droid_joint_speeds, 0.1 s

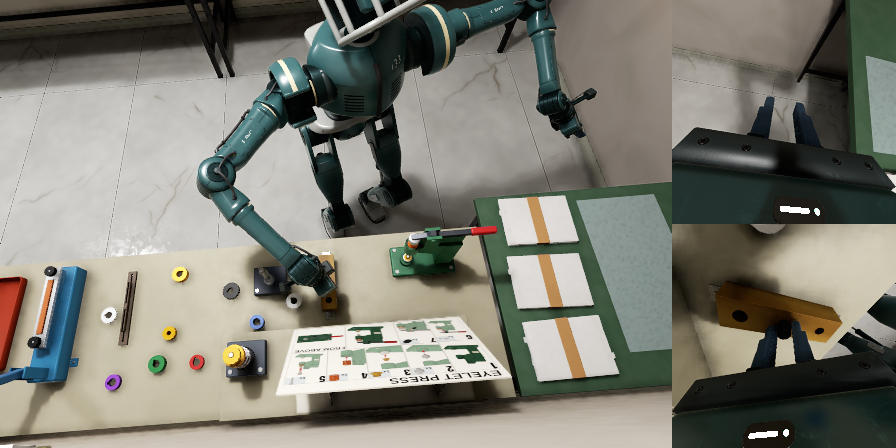R joints 103 57 -124 86 -64 65 -80, 484 -326 60, -4 25 -97, -99 -15 0, 22. L joints 0 95 -25 106 -144 68 -75, 392 624 83, 29 67 -68, 92 -39 0, 28. Torso joints 365. Base. Camera 786 -382 1159, -38 13 -92, 42 91 -5

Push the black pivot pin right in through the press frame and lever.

[0.00, 0.00, 0.00, 0.00, 0.00, 0.00, 0.00, 1.00, 0.00, 0.00, 0.00, 0.00, 0.00, 0.00, 0.00, 0.75, 0.000, 0.000, 0.000, 0.00]
